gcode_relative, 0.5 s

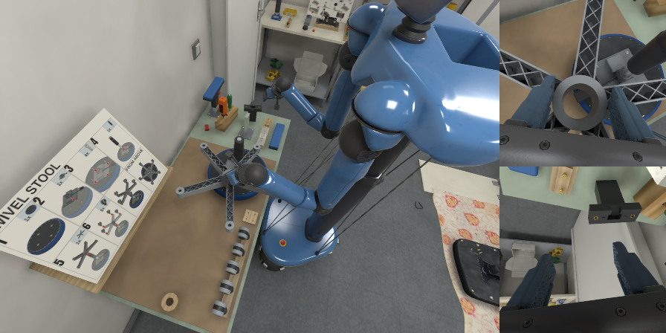R 366 -430 263, 23 -52 -82, 91 41 0, 72. L 450 173 322, 50 -40 -77, -63 -78 0, 67. Base. Camera 310 678 1129, 7 -57 -82, -97 -22 7

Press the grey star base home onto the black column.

T2 G91 G1 X-6.8 Y-93.7 Z63.2 A0.1 B0.2 C-3.1 S56.7
